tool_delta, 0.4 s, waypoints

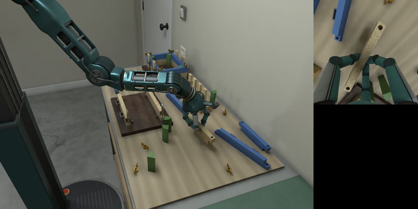R 157 618 738, 19 98 -9, -89 13 -44, 12, tips 0 -24 153, 7 4 148, -8 5 148. Base. Camera 709, -1 56 83, 100 2 0

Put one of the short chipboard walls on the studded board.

R500500498500499500488t500534480i488484489m512484488
